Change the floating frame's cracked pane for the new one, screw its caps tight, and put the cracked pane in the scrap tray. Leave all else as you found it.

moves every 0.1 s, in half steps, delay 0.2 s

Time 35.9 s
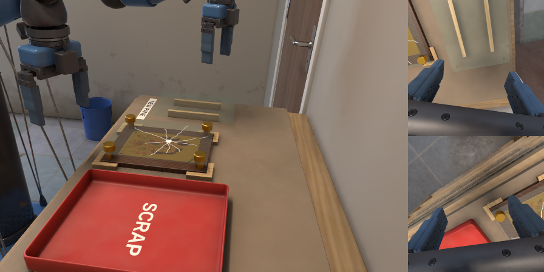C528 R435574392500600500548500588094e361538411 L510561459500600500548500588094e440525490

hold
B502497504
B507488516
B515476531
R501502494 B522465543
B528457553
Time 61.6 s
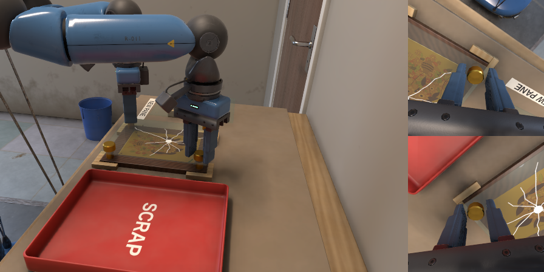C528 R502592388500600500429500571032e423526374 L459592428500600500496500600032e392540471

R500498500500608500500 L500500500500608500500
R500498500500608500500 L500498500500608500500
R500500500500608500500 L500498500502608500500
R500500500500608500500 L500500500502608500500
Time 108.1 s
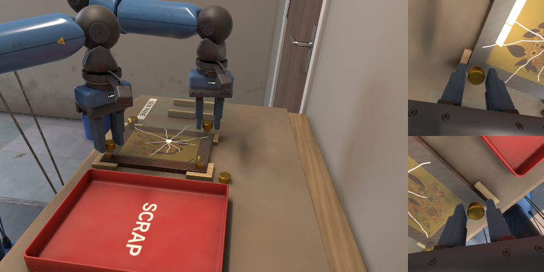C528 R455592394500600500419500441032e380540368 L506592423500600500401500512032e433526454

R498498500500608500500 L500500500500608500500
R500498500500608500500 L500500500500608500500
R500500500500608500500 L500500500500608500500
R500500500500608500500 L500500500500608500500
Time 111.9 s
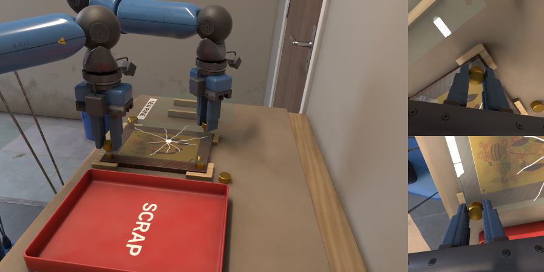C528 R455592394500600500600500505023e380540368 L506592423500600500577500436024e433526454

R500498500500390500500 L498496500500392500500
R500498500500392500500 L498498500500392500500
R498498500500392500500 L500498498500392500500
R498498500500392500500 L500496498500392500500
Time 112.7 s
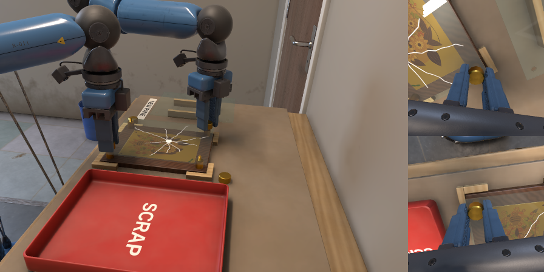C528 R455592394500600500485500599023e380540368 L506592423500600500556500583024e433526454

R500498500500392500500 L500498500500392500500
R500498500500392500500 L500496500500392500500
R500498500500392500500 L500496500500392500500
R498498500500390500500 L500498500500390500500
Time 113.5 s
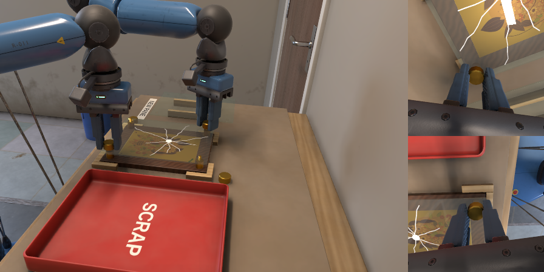C528 R455592394500600500403500476023e380540368 L506592423500600500412500548024e433526454

R500498500500392500500 L500498500500392500500
R500500500500394500500 L500500500500392500500
R500500500500400500500 L500498500500400500500
R500496500500424500500 L498496500500426500500
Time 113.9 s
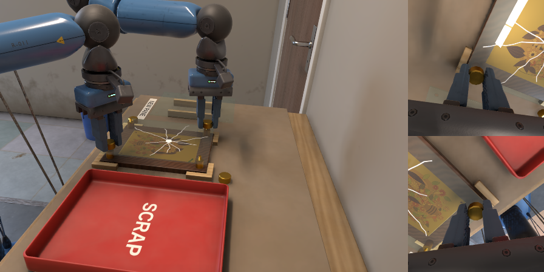C528 R455592394500600500452500412023e380540368 L506592423500600500405500467024e433526454

R500492500500452500500 L498494500500452500500
R498492500500474500500 L498492500500474500500
R498492500500488500500 L500490500500488500500
R498494500500494500500 L500494500500494500500
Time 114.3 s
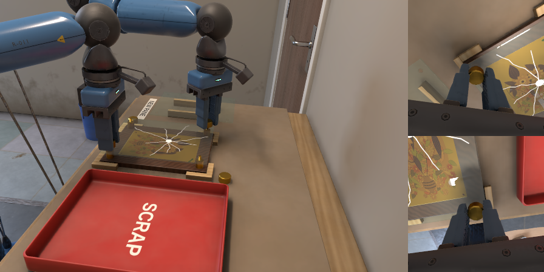C528 R455591394500600500492500400023e380540368 L506590423500600500426500432024e433526454

R500496500
hold
hold
hold
R505494495500518500500 L504494499500532500500
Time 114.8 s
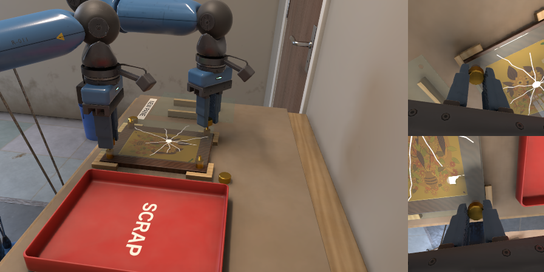C528 R455590394500600500495500400023e380540368 L506590423500600500428500430024e433526454

R510488490500536500500 L510490498500562500500
R513490485500550500500 L514492499500574500500
R515496483500558500500 L516498499500580500500
R516500480498560500500 L514500499500582500500
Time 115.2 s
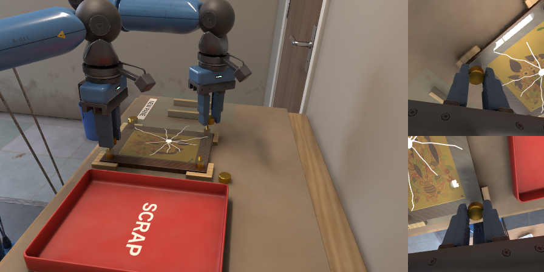C528 R457588392500600500471500404023e382540368 L508588422500600500407500462024e435525454

R517500482498560500500 L514498499500580500500
R517500482500560500500 L514498499500580500500
R517500482500562498500 L514498497500582500500
R515498483500562498500 L514498497500582500500
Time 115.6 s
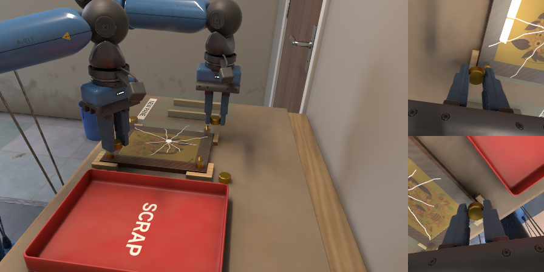C528 R461588388500600500431500428023e384539368 L511589422500600500403500524024e438523453

R514498481500560500500 L514500499500580500500
R516500480500560500500 L514500499500580500500
R517500482500562500500 L514498497500582500500
R517502482500560500500 L514500499500582500500
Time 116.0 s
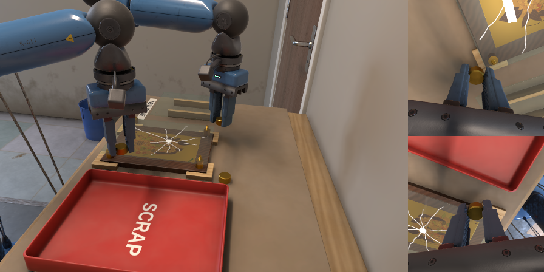C528 R465588383500600500405500468023e387539368 L515589422500600500436500576024e441520452

R515506483500556500500 L514500499500580500500
R510524488500540500500 L514508499500578500500
R505540495500522500500 L512520498500572500500
R502544498 L508538498500544500500
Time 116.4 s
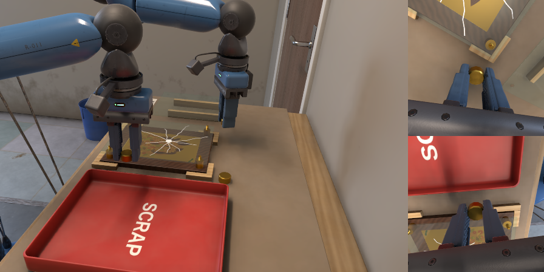C528 R468591380500600500400500508023e389539368 L518590421500600500492500600024e445517451

R500538500 L502552500
R500526500 L500542500500502498500
R500514500500500500511 L500524500500502498511
L498512500
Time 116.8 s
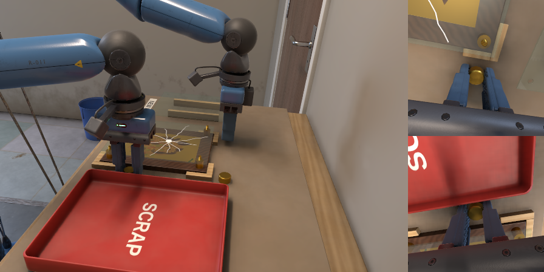C528 R468600380500600500401500512023e389539368 L519599421500600500512500599024e449512449

R498500500
hold
hold
hold
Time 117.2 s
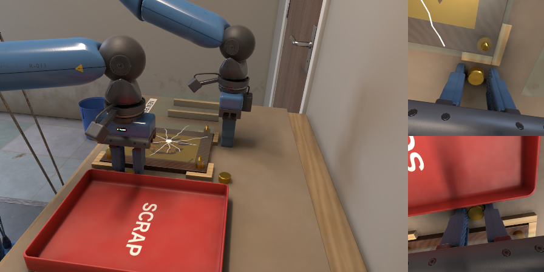C528 R468600380500600500401500512034e389539368 L519601421500600500513500599035e450511449

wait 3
R500474500 L500474500
R500448502500506500503 L498450500498500500503
R505440505501530504500 L482440504496500501500
R510444510502556508507 L461440508494498501507
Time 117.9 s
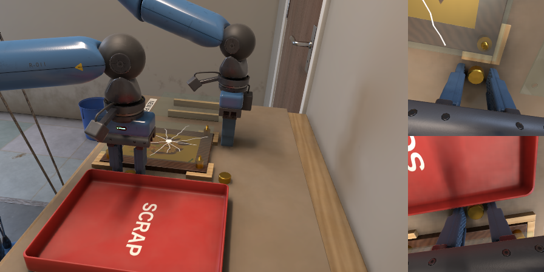C528 R468596380500600500401500512034e389539368 L519597421500600500513500599035e447515450

R515464515504580509500 L433462513490498502500
R518488519506596511504 L414488517486500503511
R520496520510604510500 L406498519484500503500
R523496522512604508503 L406500519484500503504
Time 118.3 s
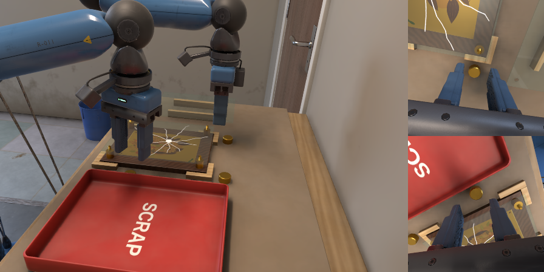C528 R471587382495600504419494558046e396538369 L508587423500600494512506599046e431528457

R523500522513604505500 L407502517484500503500
R525506523513598504500 L413508512486500503500
R519522525511570502500 L443524499492500502500
R511536526506540501500 L477538486496500501500
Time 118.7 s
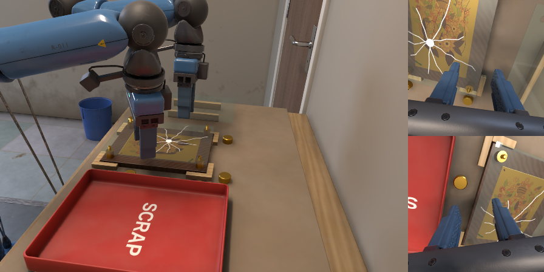C528 R476587387498599517485483597048e399537369 L488587427498598482512518598050e412536465

R506530521502518500500 L494532481498500502500
R506516517 L498516482
R503506516 L499504484
R500500512 L498500488
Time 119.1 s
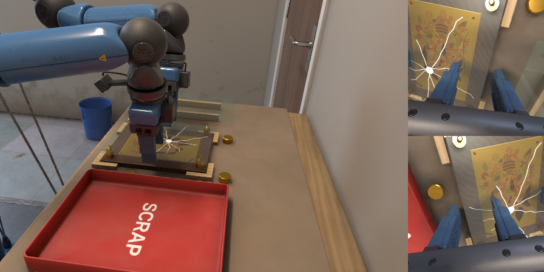C528 R479593392502598520512480597048e398537369 L482593424497598479511521597050e410537465

L498498492
R500498508
hold
hold
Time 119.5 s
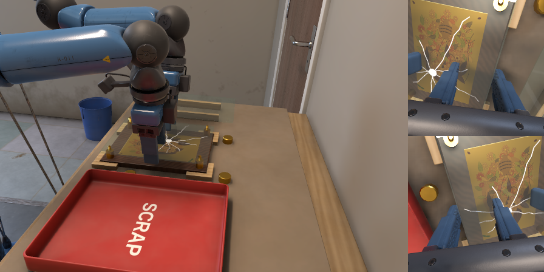C528 R479594394502598519512481597050e399537370 L482594423497598480511520597051e410537465

R501490506 L500490492
R501480506 L498480490
R500466500 L497466486
R500460488 L499460474
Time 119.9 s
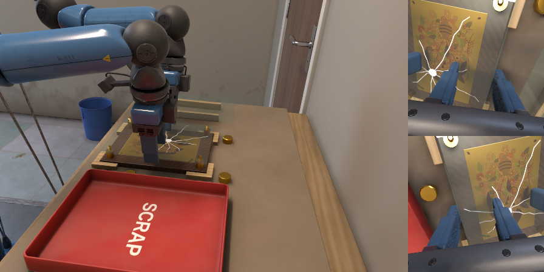C528 R479592394502598519512481597050e399537370 L483592423497598481511520597051e410537465

R499474453 L498474437
R497490417 L497490403
R500496400 L497496386
R500498398 L499496384
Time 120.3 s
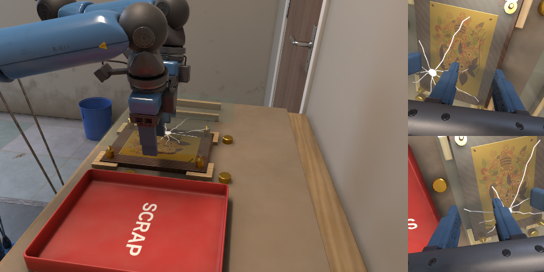C528 R479587385502598519512481597050e398537367 L482587415498598481511520597051e413535460

R498500400 L497496386
R499498402 L497496386
R499498402 L497496386
R498498400 L497496386
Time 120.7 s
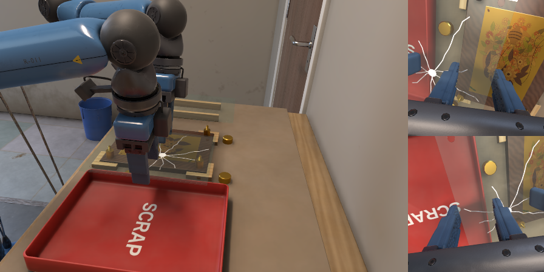C528 R478587362502598520512480597050e399537362 L482587391497598481511519598051e420531449

R497500405 L496496391
R497502417 L496496401
R498510441 L497504427
R500514467 L499510453
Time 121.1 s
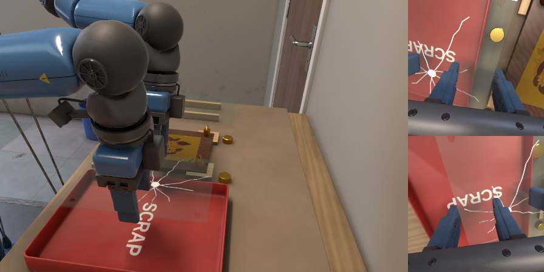C528 R478586340502598520512480597050e403535356 L481587369497598481511519598051e427522435

R498510490 L497506474
R498502502 L500498488
hold
L498496492
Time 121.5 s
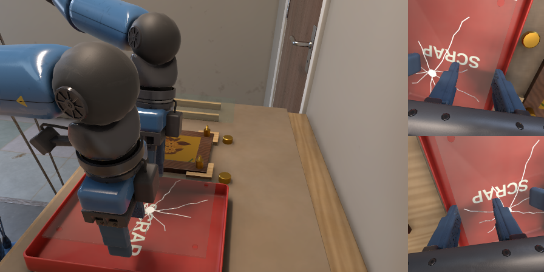C528 R478589332502598519512480597050e404535354 L481589361497598481511519597051e429518430

hold
R499502506 L498500492
R500514508 L498510492
R500526508 L499522494
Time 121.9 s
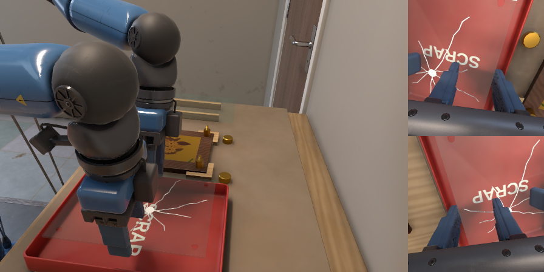C528 R478589332502598519512481597050e404535354 L481589361497598481511520597051e429518430

R500532508 L499528494
R500532508 L501528494
R500524508 L500522492
R499514506 L500512492
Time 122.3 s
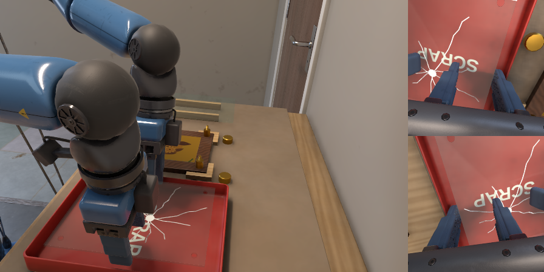C528 R478595332502598519512481597050e404535354 L481595362497598481511519597051e430517429

R498508502 L499504496
R498504500 L500498498
R500500500 L500498500
R500498500 L500498502
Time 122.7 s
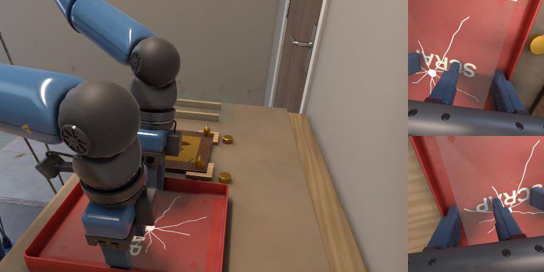C528 R478598332502598520512480597049e404535354 L481598361497598480511520597050e430516429

L500500502
R500498498 L500500502
L500498502
R498498498 L500498502
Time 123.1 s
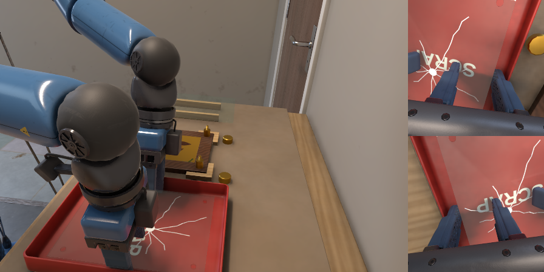C528 R478598332502598520511480597049e404535353 L481598362497598479511521597050e430517430

R498500498
L500500502
hold
hold
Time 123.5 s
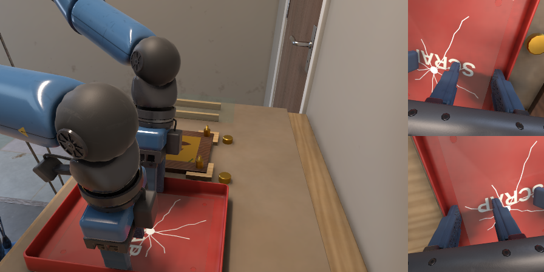C528 R478598331502598520511479597048e404535353 L481598362497598479511521597050e430517430

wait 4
L500500500
hold
hold
R500476498 L501478504
R500454500 L502454508
R503442516 L503442524
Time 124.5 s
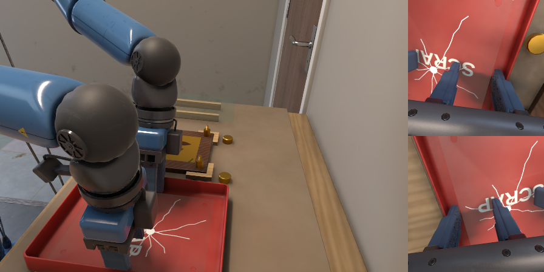C528 R478596331502598520511479597048e404535353 L482596362497598479511521597050e430518431

R506444538 L505444546
R510464569 L511466573
R513488593 L516490597
R517500603 L517502607
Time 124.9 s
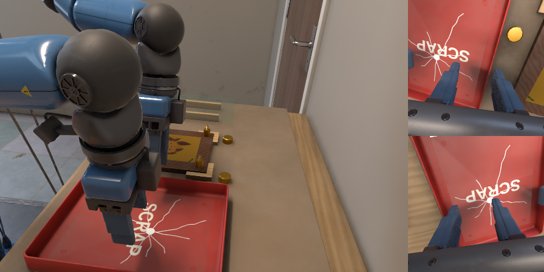C528 R479585339503598520511480597048e403535356 L483585372498598479511521597050e426524439

R519502604 L517502607
R517502605 L515502605
R515500603 L515502603
R514500601 L517500603
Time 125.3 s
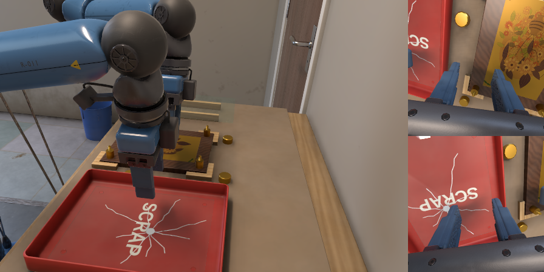C528 R483585363502598520511480597048e403536362 L487585396497598479511521597050e422531452

R516500601 L517500603
R519500602 L517502605
R517500603 L517502607
R517500603 L517500605
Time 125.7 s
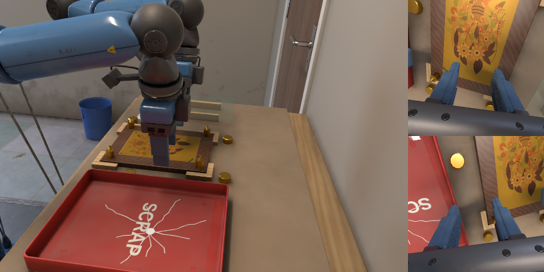C528 R487585386502598520511480597048e406535368 L491585419497598479511521597050e418534461

R517498603 L515500603
R517498603 L517500603
R514500601 L517502603
R517500603 L517502605
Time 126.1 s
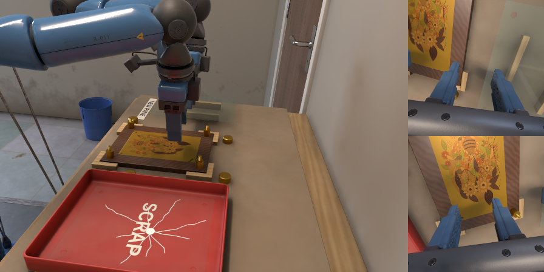C528 R490586409502598520511480597048e412532376 L495586443497598479511521597050e418535469

R517500603 L517500605
R516498597 L516500599
R514498587 L514500591
R512498567 L512500569
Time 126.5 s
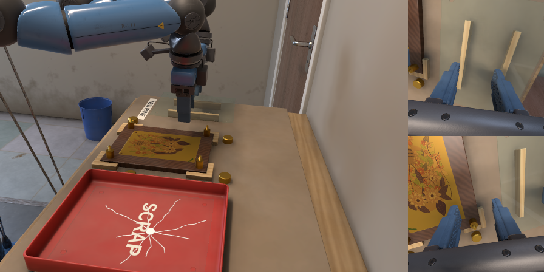C528 R494586432502598520511480597048e420526386 L498586466497598479511522597050e420534475

R507500545 L507498545
R504500528 L504498528
R501498516 L502500518
R502498508 L502500508
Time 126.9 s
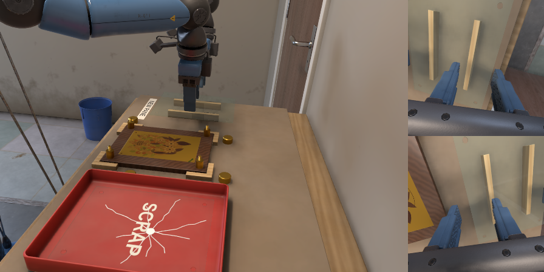C528 R496586443502598520511480597048e425521393 L500586478497598479511521597050e423533478

hold
hold
hold
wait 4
R498522502 L500520498
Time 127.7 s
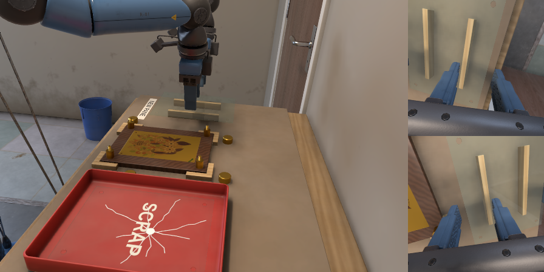C528 R496586444502598520511480597048e425521393 L501586479497598479511521597050e423533479

R499542504 L497538496
R501542504 L497542495
R501534504 L499536494
R501520506 L499520494
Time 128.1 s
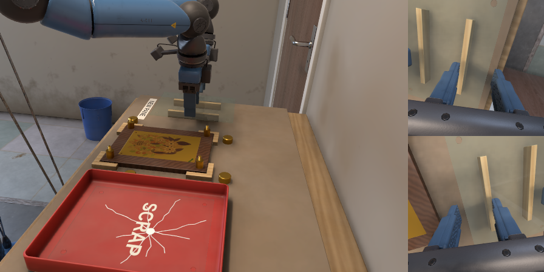C528 R496593445502598520511480597048e427519394 L500593478497598479511521597050e423533479

R502506508 L498506492
R500500510 L498500488
R500500512 L498500488
L498500492
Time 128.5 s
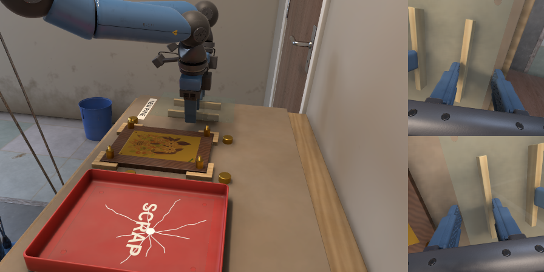C528 R496596447502598520511480597049e428518396 L500596476497598479511521597050e423533478

hold
hold
R501474506 L498476492
R498454500 L497456486
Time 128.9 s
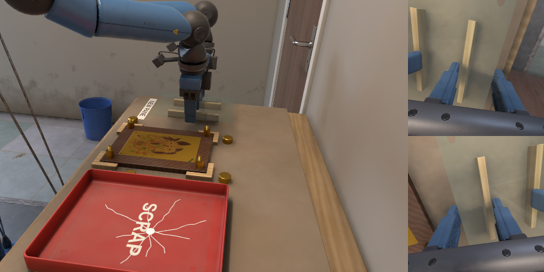C528 R496596447502598519511481597050e429517397 L500596476498598480511520597051e422533478

R489456474 L488458460
R478468441 L475470427
R472482420 L469482406
R470492410 L467494397
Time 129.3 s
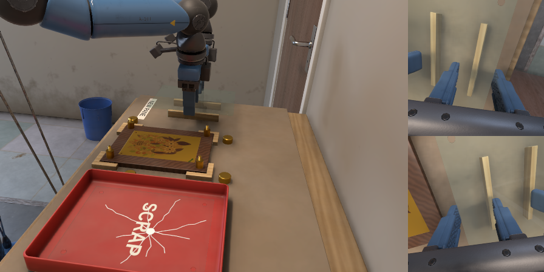C528 R494588440502598519512481597050e422524391 L498588469498598480511520597051e419535475

R469498408 L466498395
R470498410 L467498397
R468498411 L467500397
R468498411 L467500397
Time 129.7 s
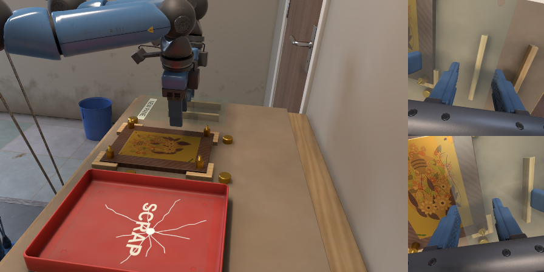C528 R487587418502598519511480597050e411532379 L491587447498598481511519598051e413536470

R470498414 L468498402
R472500424 L472498410
R481508447 L478506433
R490514469 L487514456
